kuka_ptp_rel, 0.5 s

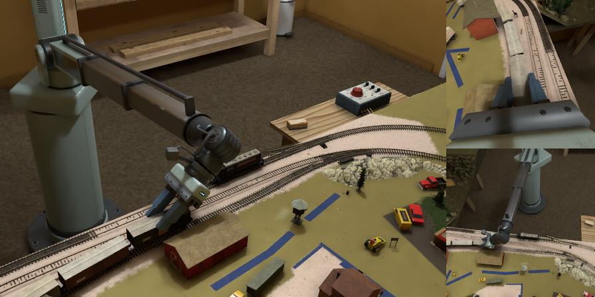R joints 46 100 311 311 -51 -95 -99, 694 -920 1065, -54 -55 -63, -71 70 0, 34. Camera 929 -1699 1821, -10 81 -57, 99 16 4

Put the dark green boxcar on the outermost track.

PTP_REL {A1 -3.03, A2 1.13, A3 -22.0, A4 -22.0, A5 -0.46, A6 -3.04, A7 0.97}
GRIP(28.6)
